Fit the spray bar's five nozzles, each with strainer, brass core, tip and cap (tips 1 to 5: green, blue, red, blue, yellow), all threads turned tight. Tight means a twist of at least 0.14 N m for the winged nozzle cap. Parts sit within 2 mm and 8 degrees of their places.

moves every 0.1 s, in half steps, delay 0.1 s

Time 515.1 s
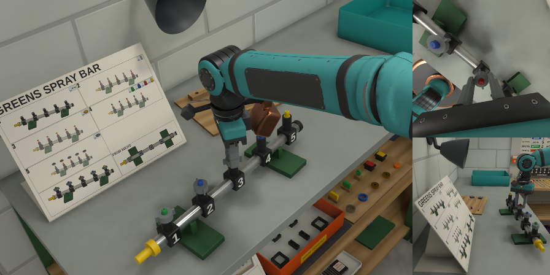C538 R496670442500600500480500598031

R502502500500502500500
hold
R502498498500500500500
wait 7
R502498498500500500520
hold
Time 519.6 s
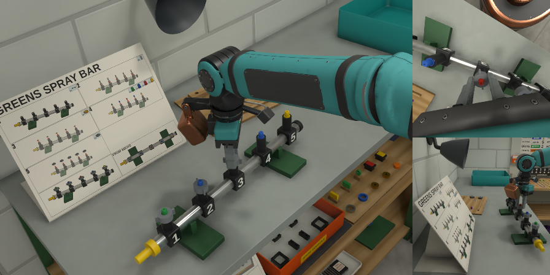C538 R496671442500600500475500403030

R502498499500640500500
R502498499500640500500
R501498499500640500500
R501498498500640500500
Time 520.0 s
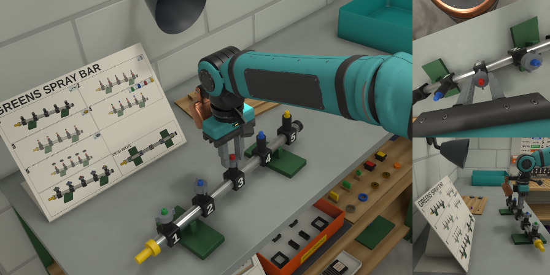C538 R496671442500600500415500447030

R501498498500640500500
R502498499500640500500
R502498500500638500500
R502498500502638500500
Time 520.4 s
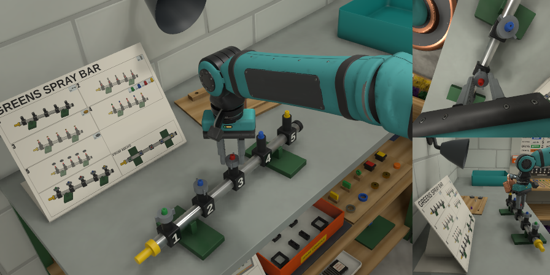C538 R496671442500600499402500521030

R502498499502636499500
R502498499502626499500
R502498499500610500500
R501498498500588500500
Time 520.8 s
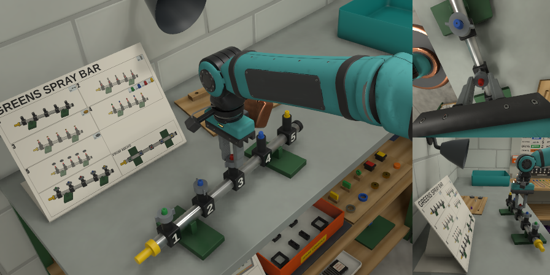C538 R496671442500600500441500581030

R501498498500568500500
R503498499500550500500
R503498499500536500500
R502498499500524500500
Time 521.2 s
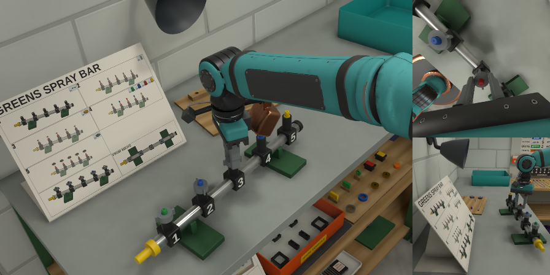C538 R496671442500600500475500597030

hold
hold
hold
hold
R502498500500502500515
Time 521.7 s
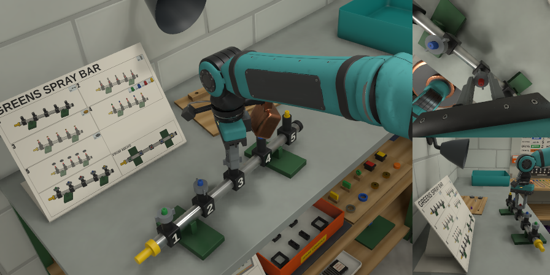C538 R496671442500600500481500598030

hold
hold
R500498498
hold
hold
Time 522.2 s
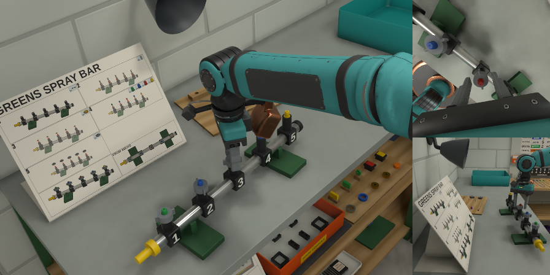C538 R496671442500600500482500598045

hold
R500478498
R502456500
R508434514500494500500
R516426535500486500500
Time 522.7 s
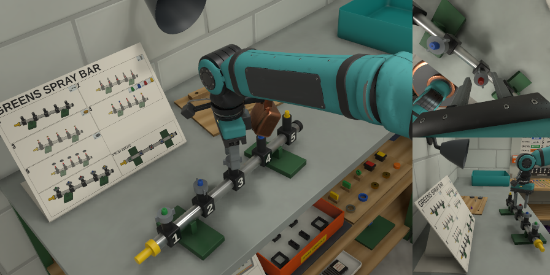C538 R496669442500600500482500598045

R527438570500474500500
R539456604500464500500
R550482630500450500500
R557502643501438498500
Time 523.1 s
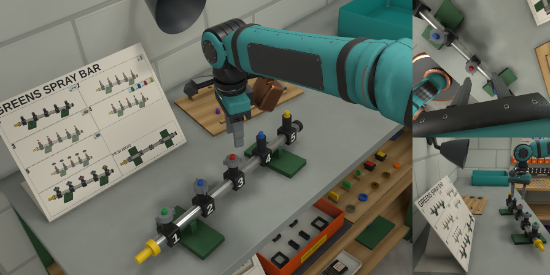C538 R500659451500600500471500596045

R559516644503424499500
R557524639503416499500
R554528630502412501500
R549532621502410501500
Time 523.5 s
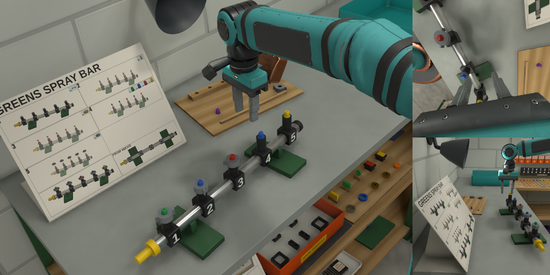C538 R508660474500600499438500578045

R546534612501410499500
R543534608502410499500
R544534607502410499500
R542534608503410501500
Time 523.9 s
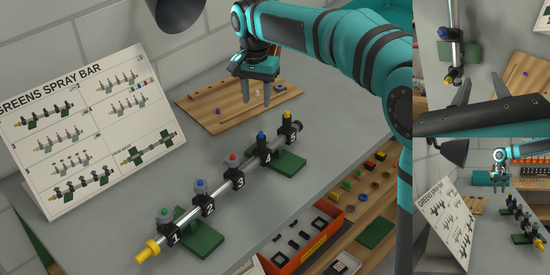C538 R516666492500600499408500539045

R545536612502410501500
R547540616502412500500
R550544625500412500500
R552548635500416500500
